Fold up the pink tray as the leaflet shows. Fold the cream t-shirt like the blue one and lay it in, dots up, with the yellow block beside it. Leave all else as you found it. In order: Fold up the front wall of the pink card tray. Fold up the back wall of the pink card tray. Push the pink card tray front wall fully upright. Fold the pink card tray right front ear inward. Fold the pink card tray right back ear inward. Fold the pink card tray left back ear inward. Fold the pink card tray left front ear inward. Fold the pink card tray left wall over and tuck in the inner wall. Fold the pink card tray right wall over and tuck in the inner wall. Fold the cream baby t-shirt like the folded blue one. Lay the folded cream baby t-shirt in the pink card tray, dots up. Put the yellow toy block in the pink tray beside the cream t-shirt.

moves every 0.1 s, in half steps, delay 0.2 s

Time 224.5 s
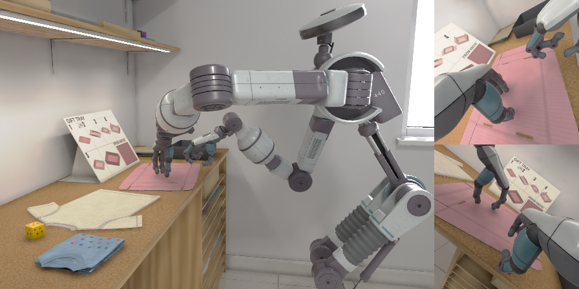C510 R478597680479598501402479503023t525528634i525589635m508555593e602620706 L442597647500600500551500414057t522478653i530401655m506399654e494506523

L500500500m500499500
hold
R500500500
R504500499 L502500499500496500500
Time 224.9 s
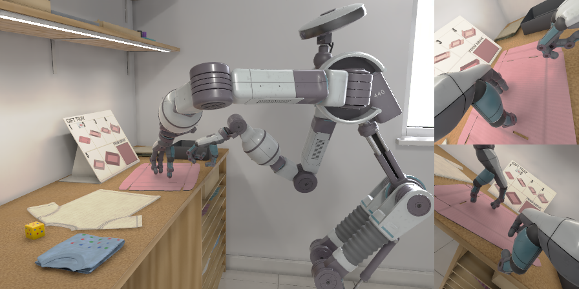C510 R480597680475597501403475504023t525528634i525589635m508555593e606620706 L443597646500600500559500419069t521487653i530397655m506397654e494506522

R510500500501500504500 L502500496500490500500
R520502502501500507500 L503500495500480500500
R530502501499500511500 L503500495500470500500
R535502502500498513500 L505500493500464500500
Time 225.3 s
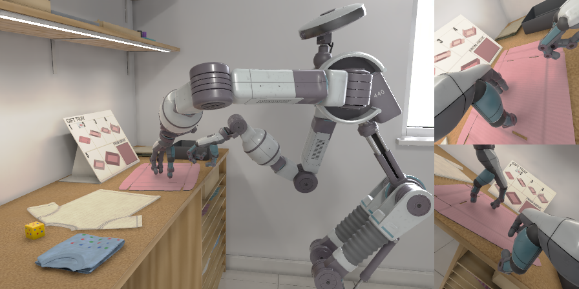C510 R480597680475597501403475504023t525528634i525589635m508555593e608621706 L443597646500600500561500421070t522487653i530397655m506397654e494506522

R537504501501498514500 L505502491498462501500
R536504499501500514500 L504502492498466501500
R534504501500500516500 L503502495498472501500
R535504502500498513500 L502504496500482500500e498512507
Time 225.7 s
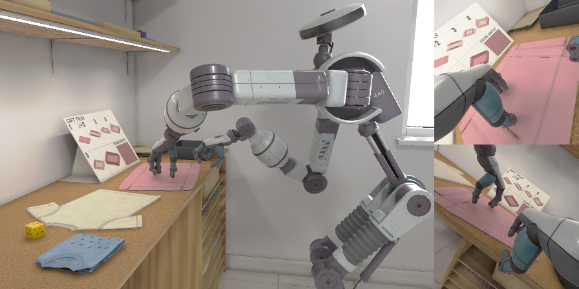C510 R487598681466594501406466503023t525528634i525589635m508555593e620622706 L444597644500600500579500438070t522487653i530397655m506397654e495507522

R537504504500498513500 L502510499
R533506502500500513500 L500516500
R526504500500500510500 L500520500
R516502500501500507500 L500516500
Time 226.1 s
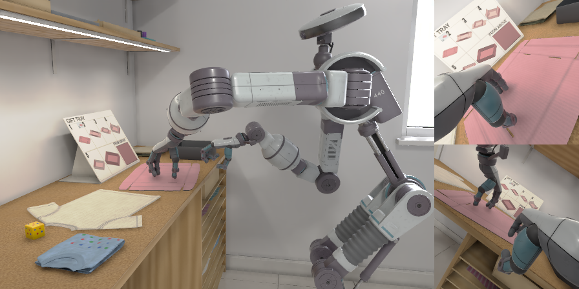C510 R494598681457590501410457502023t525528634i525589635m508555593e635621706 L444598644500600501587500450070t522487653i530397655m506397654e494509522

L500510500
R502502499 L500508500499500498500
hold
hold
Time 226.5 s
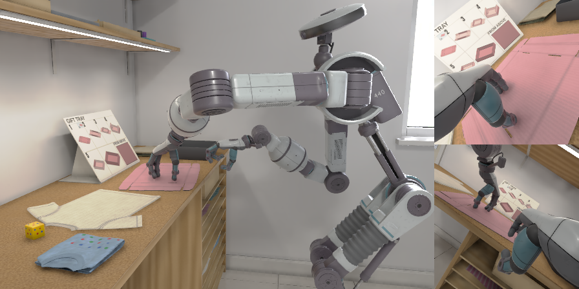C510 R497599681452588501412452502023t525528634i525589635m508555593e644621704 L444600644500600501586501450070t522487653i530397655m506397654e494510523

Lm499499501
Li501499500
R497502503
hold
Li500499499m500498500
hold
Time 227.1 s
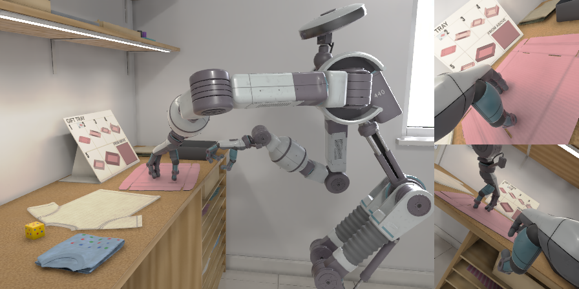C510 R497599681452588501412452502023t525528634i525589635m508555593e644621704 L444600644500600501586501450070t521487653i530397655m506397654e494510523

Li500499500
L502508499i500500501m500498501
L506508498
L513508497
L522508495
L532508495499500498500
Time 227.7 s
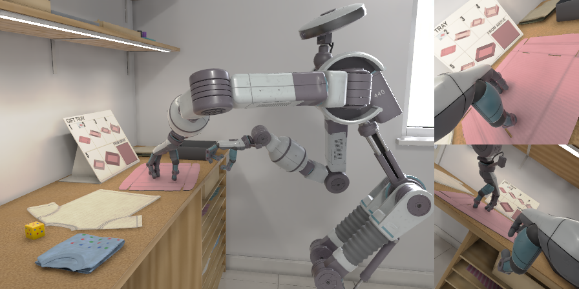C510 R497599682452588501412452502023t525528634i525589635m508555593e644621704 L444600644500600500586501450071t521487653i530395655m506396654e494510523

L536508494m500503500e504508489
L536508494t500501500e506510485
R499504498 L533506493m500504500e504504492
R499510498 L533506493m500504500e502486493
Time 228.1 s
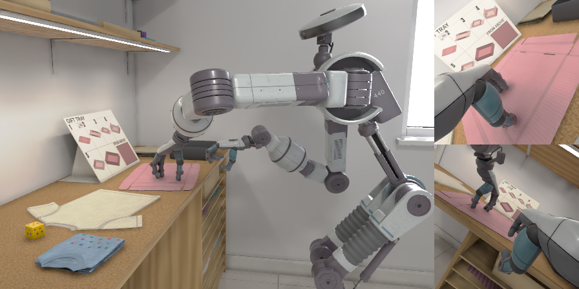C510 R497599682452588501412452502023t525528634i525589635m508555593e644621704 L449600643499600500587501450071t521487653i530396655m505393655e495510521

R500518500 L535506492m501504500e500474500
R501520502 L535506492i499501499e500476503
R500524500 L535506495t500502500m501503500
R500526500 L533506493
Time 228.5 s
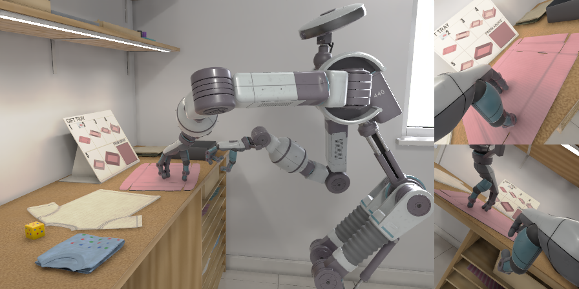C510 R497601681452588501412452502023t525528634i525589635m508555593e645621704 L456600641499600500587501450070t521486653i530396655m505396655e496508519

R500520500 L528506493
R500514500 L522506495
Lm500501500
R498504501
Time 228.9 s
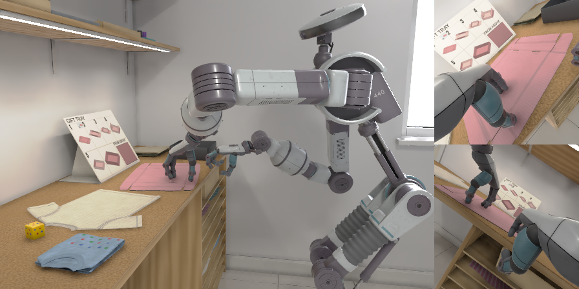C510 R497605681452588501412452502023t525528634i525589635m508555593e648620703 L462600640499600500587501450069t521487653i529397654m506397654e496507518

hold
hold
L495490504i501499501
L482476510499498498500t501501501
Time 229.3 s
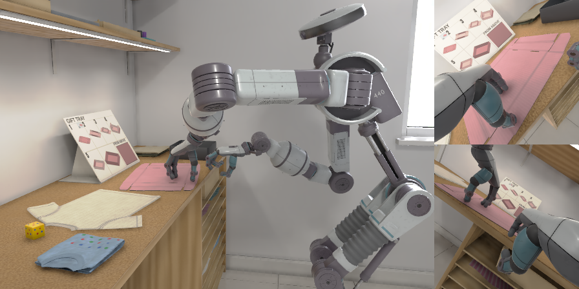C510 R497606681452588501412452502023t525528634i525589635m508555593e648620703 L463600640499600500587501450070t521487653i529397654m506397654e496506518

L464470519500492497500m499499500
L452476527499488496500t500499500m500499500e488500533
R500500500 L452486529499486496500e490550526
L458494527499488496500m500499500e497604513
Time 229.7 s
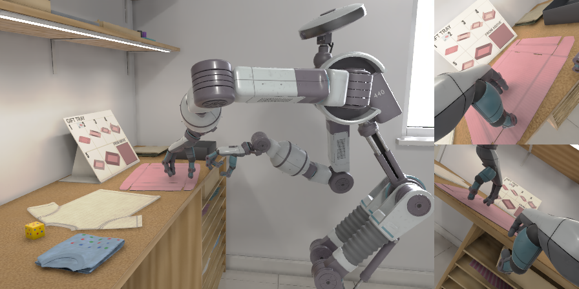C510 R497606681452588502412452502023t525528634i525589635m508555593e648620703 L460596642500600500588500452071t522489654i530396655m506398654e495504520

L473500514499492498500e504602502
hold
hold
hold
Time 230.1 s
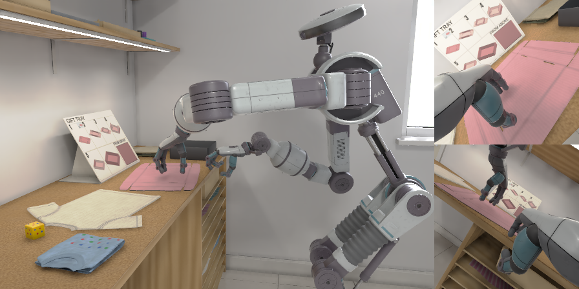C510 R497606681452588501412452502023t525528634i525589635m508555593e648620703 L451595647504600499591496460070t521487653i530396655m506397654e495520524

L500500500500500500500
hold
hold
L505476496e497462497
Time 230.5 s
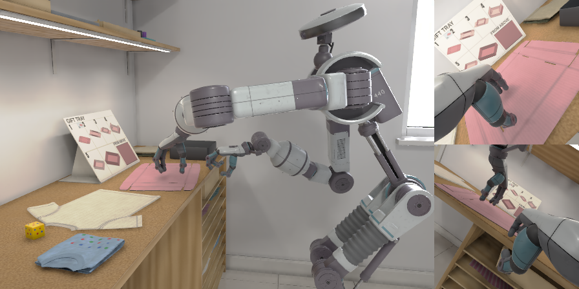C510 R497606681452588501412452502023t525528634i525589635m508555593e648620703 L451594647503600499591497460070t521487653i530396655m506397654e495520524

L506452492e496420495
L505436491e499406493
L507440489
L507440489
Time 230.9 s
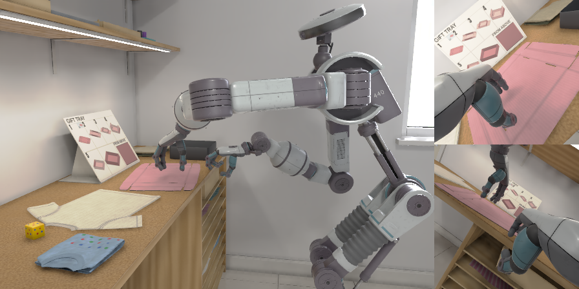C510 R497606681452588501412452502023t525528634i525589635m508555593e648621703 L452588646503600499591497460070t521487653i530396655m506397654e494508523

L505446491
L503464495
L502488499
hold
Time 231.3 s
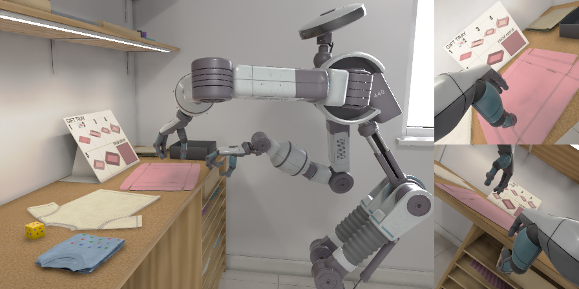C510 R497606681452588501412452502023t525528634i525589635m508555593e648620703 L453576644503600499591497460070t521487653i530396655m506397654e495500520

hold
hold
hold
L509496482
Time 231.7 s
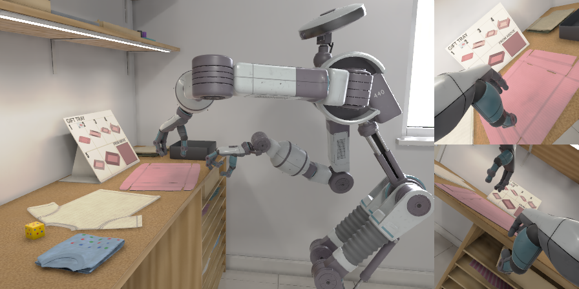C510 R497606681452588501412452502023t525528634i525589635m508555593e648620703 L453576644503600499591497460070t521487653i530396655m506397654e495500520

L517494460e517498458
L525488436500502500500e528500436
L532486419501504502500e539478424
L536486411e548460414
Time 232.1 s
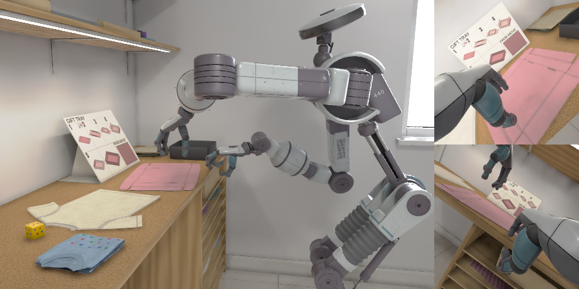C510 R497606682452588501412452502023t525528634i525589635m508555593e648620703 L456574637503600499591497459070t521487653i530396655m506397654e499499513

Re500498500 L536480411500504500500e554468414
L537486410499504498500
L536488411500504500500
L534482412
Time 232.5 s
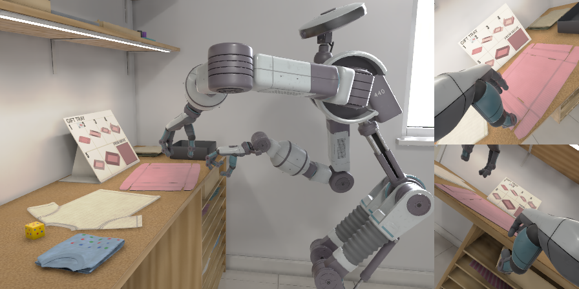C510 R497607681452588501412452502023t525528634i525589635m508555593e649620703 L464572618502600499590498457070t521487653i530396655m506397654e510494495

L536484411500504500500e574504413
L536484411e578508418
L536484411499504498500e583514419
L536484411
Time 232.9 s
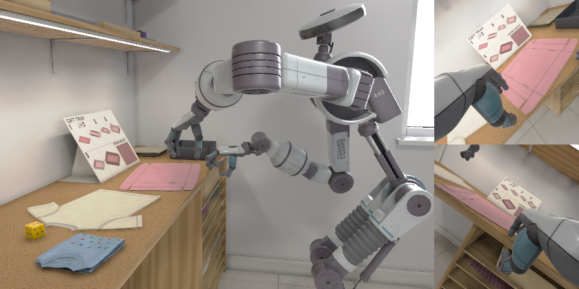C510 R497606681452588501412452502023t525528634i525589635m508555593e648620703 L471568602501600500589500454070t521487653i530396655m506397654e521494481

L536484411500504500500
L536486411
L534484415500504500500
L528488430
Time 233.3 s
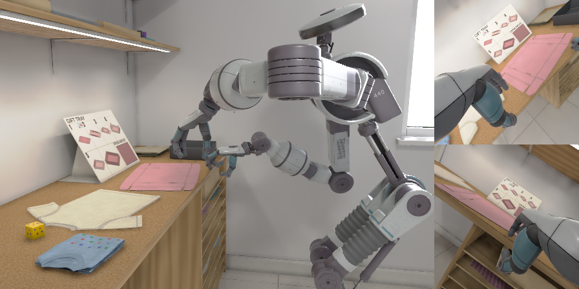C510 R497606681452588501412452502023t525528634i525589635m508555593e648620703 L478565583500600500588500452070t521487653i530396655m506397654e540497465

L519492451
L510496474
hold
hold
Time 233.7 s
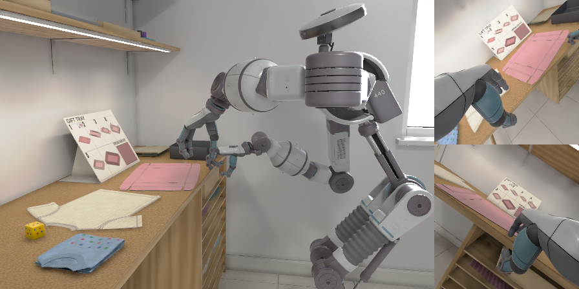C510 R497606681452588501412452502023t525528634i525589635m508555593e648620703 L484563570500600500587500451070t521487653i530396655m506397654e558501454

L498500501500500500500
L500500500
hold
hold
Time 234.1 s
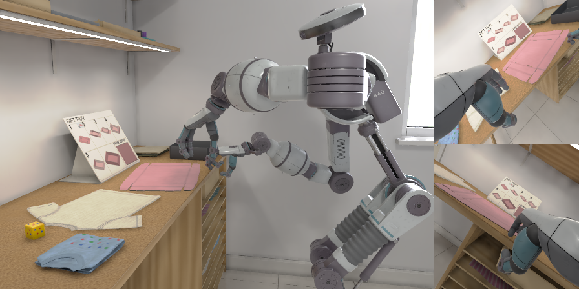C510 R497606682452588501412452502023t525528634i525589635m508555593e648620703 L484563570500600500587500451070t521487653i530396655m506397654e560501454

L499500498
L497500497
L498500494
L498500491500498500500
L498500488498496501500
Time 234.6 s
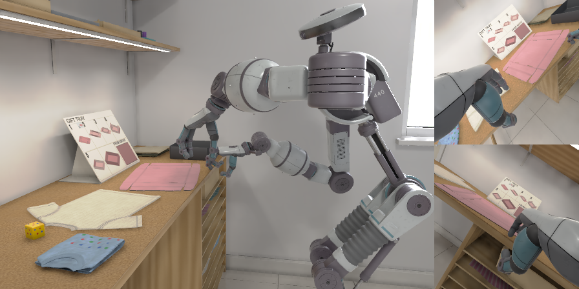C510 R497606681452588501412452502023t525528634i525589635m508555593e648620703 L484563569500600500587500451070t521487653i530396655m506397654e560501453

L497498487
L497498487497496500500
L494500484
L495500481498496501500
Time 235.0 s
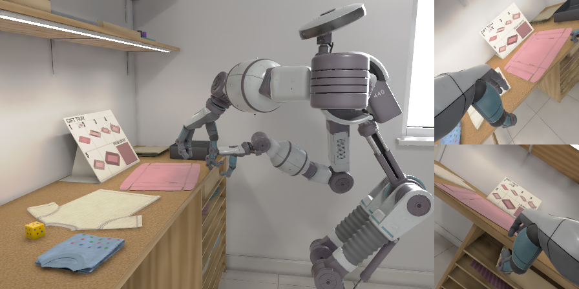C510 R497606681452588501412452502023t525528634i525589635m508555593e648620703 L483562567500600499588500452070t521487653i530396655m506397654e561502453

L496498480498494501500
L496498480498494501500e515496496
Re502498499 L494498477498494501500e513494494
L492498475498494501500e517496496
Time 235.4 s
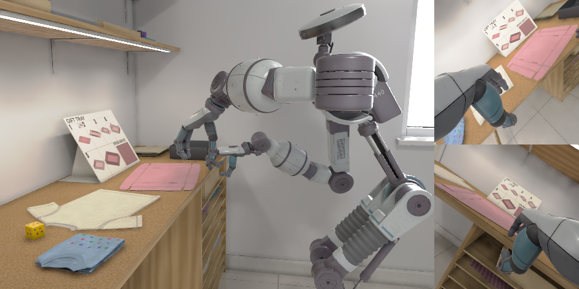C510 R497606681452588501412452502023t525528634i525589635m508555593e648620703 L482562563499600498590500456070t521487653i530396655m506397654e564502452

L494500474499492498500
L494498474499492498500
L494500471498492501500
L494500471498492501500
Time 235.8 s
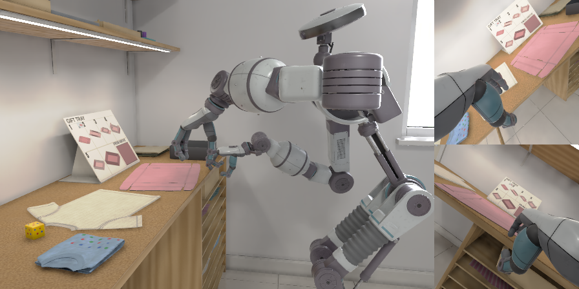C510 R497606681452588501412452502023t525528634i525589635m508555593e648620703 L481562558499600497592500460070t521487653i530396655m506397654e567502451

L496500470500492500500
Re498500501 L497500471500492500500e521502493
L497502471500492500500
L496500470500490500500
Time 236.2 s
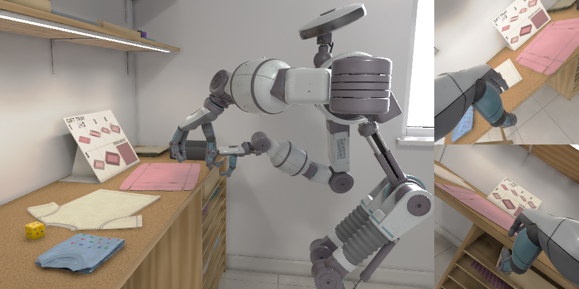C510 R497606681452588501412452502023t525528634i525589635m508555593e648620703 L480562552499600497594500465070t521487653i530396655m506397654e571504449

L496502470500490500500
L497502471500492500500
L496504473500492500500
L497504474502492499500
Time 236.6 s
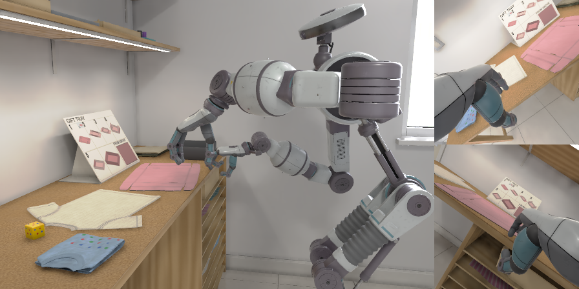C510 R497606681452588501412452502023t525528634i525589635m508555593e648620703 L480562545500600497596500472070t521487653i530396655m506397654e577507448

L498506476502492499500
Re499500498 L497508477502492499500e516524497
L496508480502492499500e514532499
L495508481504490499500
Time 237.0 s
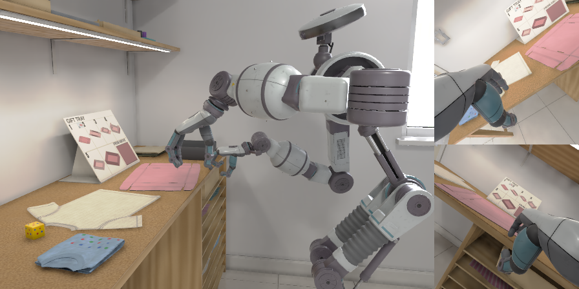C510 R497606681452588501412452502023t525528634i525589635m508555593e648620703 L479563540500600498597499477070t521487653i530396655m506397654e580509447

L498512481504490499500
L496514485504492499500e511540501
Re500500500 L498514491503494497500e506536501
L495512497506494498500e503536503
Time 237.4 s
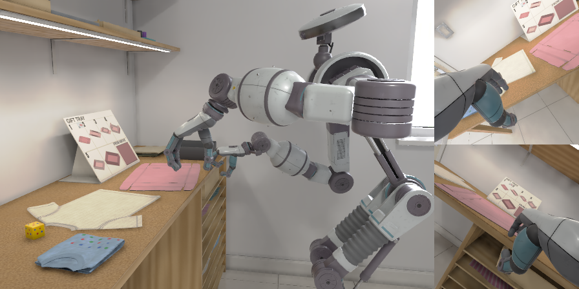C510 R497606681452588501412452502023t525528634i525589635m508555593e648620703 L479565537501600501598499483070t521487653i530396655m506397654e583515446

L496516498505494496500e500536503
L494510502504496499500e498532504
L495514507504496499500e497536505
L495512509506498498500e494538508
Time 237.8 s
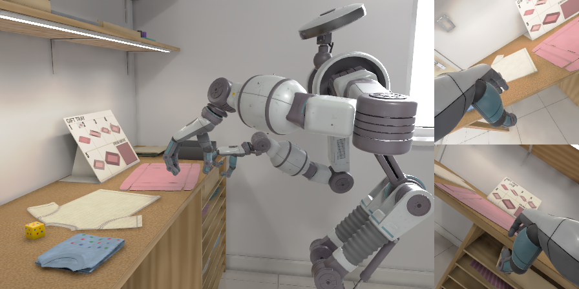C510 R497606681452588501412452502023t525528634i525589635m508555593e648620703 L478567536503600504599498487070t521487653i530396655m506397654e583523447

L493512514506498498500e489536509
L493512516506498498500e486536511
L491510520504500499500e483536511
L491510523504500499500e480536514
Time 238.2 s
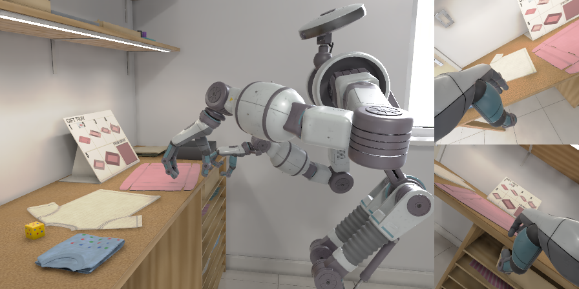C510 R497606681452588501412452502023t525528634i525589635m508555593e648620703 L477570538504600508599497489070t521487653i530396655m506397654e582530448

L492510528504502499500e477536516
L490508529504502499500e476534517
L490508534504502499500e471528516
L488506536504502499500e468528518
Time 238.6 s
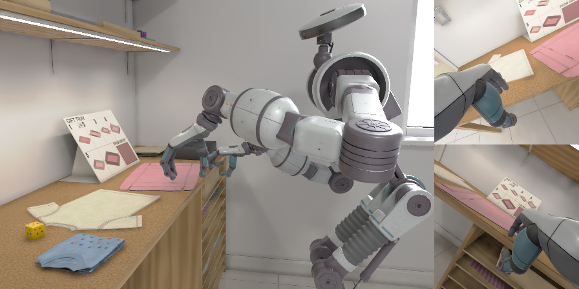C510 R497606681452588502412452502023t525528634i525589635m508555593e648620703 L475572543505599512599496488070t521487653i530396655m506397654e576539452

L489504537503504497500e467528519
L489502540503506497500e464522519
L489500543503506500500e464518519
L490500542503506500500e465518521
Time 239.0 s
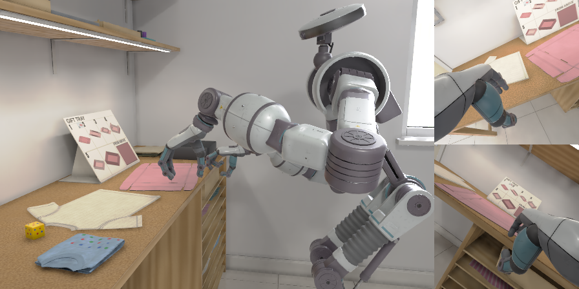C510 R497606681452588502412452502023t525528634i525589635m508555593e648620703 L473574551507599514599495486070t521487653i530396655m506397654e569545456

L490498542e464512519
L489498543500506500500e460510520
L490496544500508500500e459510523
L491494546500508500500e459508523
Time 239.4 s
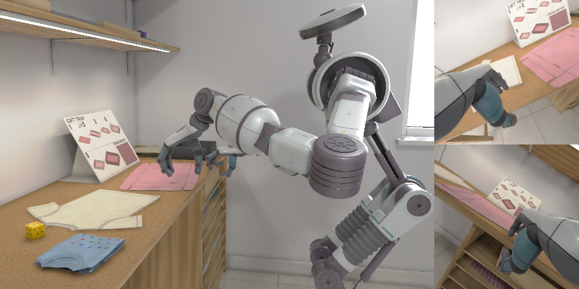C510 R497606681452588502412452502023t525528634i525589635m508555593e648620703 L471574559508599515598495483070t521487653i530396655m506397654e563547459

L493492545500506500500e459504523
L491492543498506501500e461502522
L491492543498506501500e461498522
L493492542498508501500e461496522
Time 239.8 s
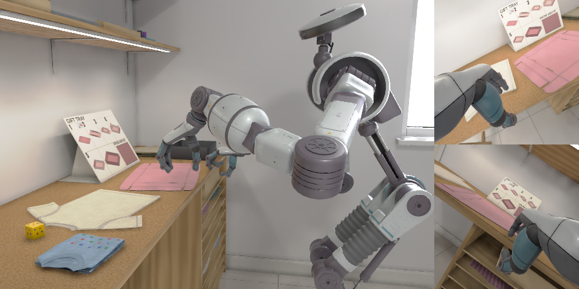C510 R497606681452588502412452502023t525528634i525589635m508555593e648620703 L468573568509599514597495478070t521487653i530396655m506397654e554549464

L493490539497508503500e462494520
L493488539497506503500e462492520
L495488538497506503500e464488519
L495490535497506503500e467490519
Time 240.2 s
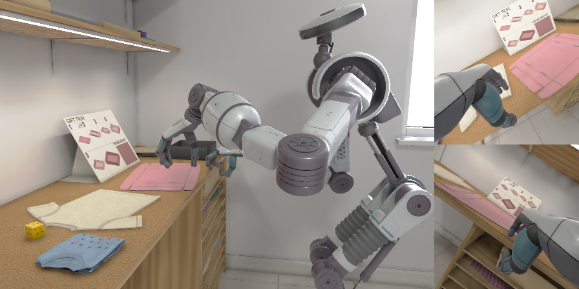C510 R497607681452588502412452502023t525528634i525589635m508555593e648620703 L467571577508599512596495473070t521487653i530396655m506397654e546548469

L495490532497506503500e468492521
L495490532496506501500e467488519
L496490529496506501500e470484517
L497488528497506503500e473486517
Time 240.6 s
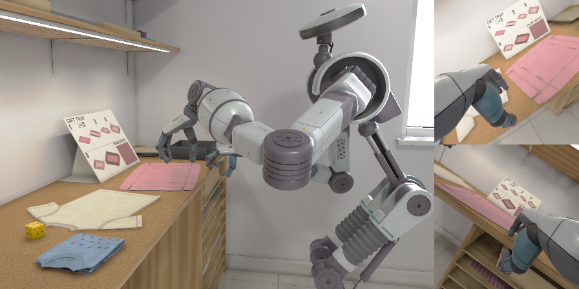C510 R497606681452588502412452502023t525528634i525589635m508555593e648620703 L465569584507599509595496469070t521487653i530396655m506397654e539546473

L499490527497506503500e474486516
L498490525497504503500e476486515
L497490521497504503500e477484516
L498492520497504503500e480486514
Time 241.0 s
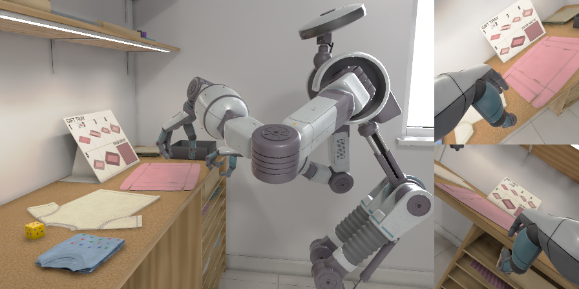C510 R497606681452588502412452502023t525528634i525589635m508555593e648621703 L465567590506600506593496465070t521487653i530396655m506397654e532543477

L500494518496504501500e480486514
L498492517496504501500e482486512
L496492514497502503500e485488510
L497494513497502503500e486490509
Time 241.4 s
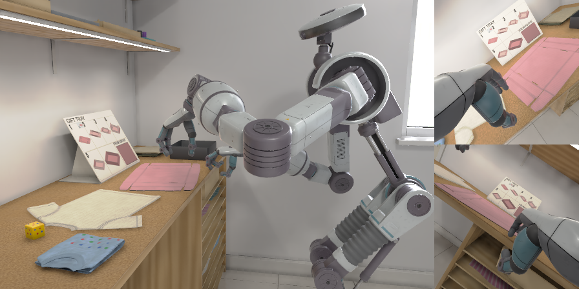C510 R497606681452588502412452502023t525528634i525589635m508555593e648620703 L464565594505600503592497462070t521487653i530396655m506397654e528540480

L499494511497502503500e488490507
L499494508e491490508
L501496507498502501500e494494505
L499496506e494494505
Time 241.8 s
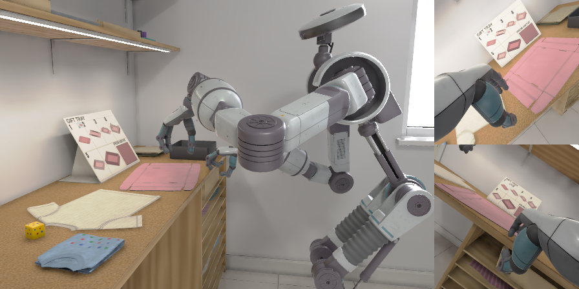C510 R497606681452588501412452502023t525528634i525589635m508555593e648620703 L464563597503600500592497461070t521487653i530396655m506397654e525538482

Le495496504
L500500503
hold
hold
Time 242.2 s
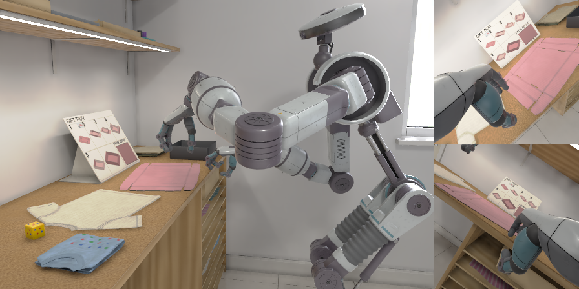C510 R497606681452588501412452502023t525528634i525589635m508555593e648620703 L463563598503600499592497460070t521487653i530396655m506397654e523537482

hold
L485508520499498498500
L470516543499494498500
L461524563497490497500
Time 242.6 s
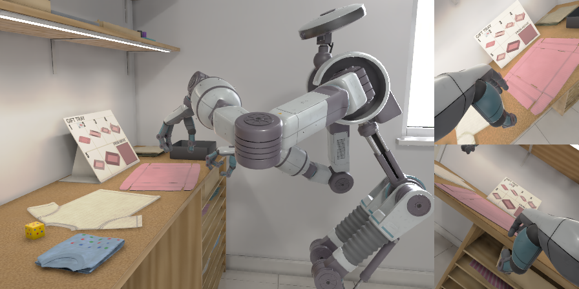C510 R497606681452588501412452502023t525528634i525589635m508555593e648620703 L463563599503600499592497460070t521487653i530396655m506397654e523537483

L455526571497488497500
L453528578497486497500e445516587
L449528580499486498500
L449528583499486498500
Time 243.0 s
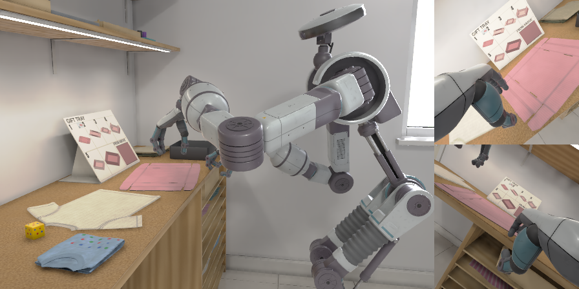C510 R497606682452588502412452502023t525528634i525589635m508555593e648621703 L455568612506600498594494467070t521487653i530396655m506397654e514541495

L446530583500486497500
L446532583500486497500
L446532583499486498500e465508596
L448530584499486498500e468502596
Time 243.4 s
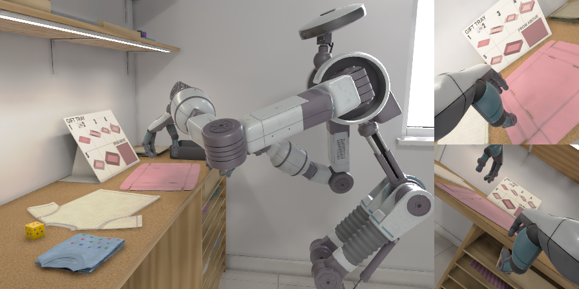C510 R497606681452588502412452502023t525528634i525589635m508555593e648620703 L443575631510599499597490478070t521487653i530396655m506397654e502546520

L448528584499486498500
L446530583499486498500
L446530583499486498500
L445532578499486498500
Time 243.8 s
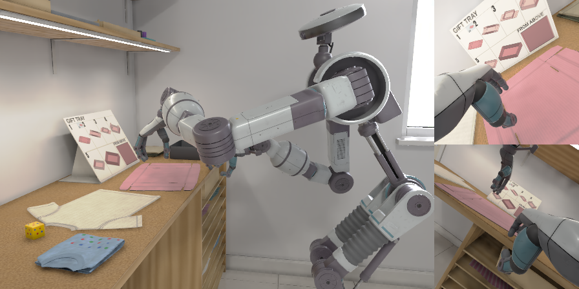C510 R497606681452588502412452502023t525528634i525589635m508555593e648621703 L432581648513599498598487488070t521487653i530396655m506397654e495546541

L442534574500486500500e490494599
L438536564501490502500e494492588
L437534552e497492578
L441532538501498502500e499494565
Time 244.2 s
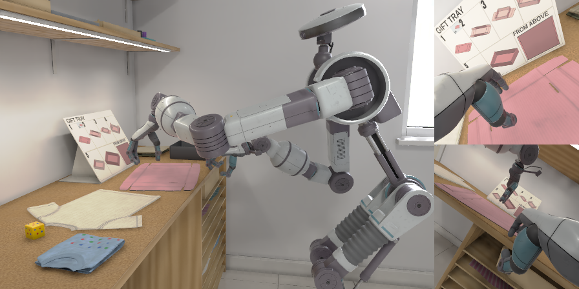C510 R497606682452588502412452502023t525528634i525589635m508555593e648620703 L420588663516599499599484497070t521487653i530396655m506397654e493545562

L449528529
L469528515
L487526506
L496526498
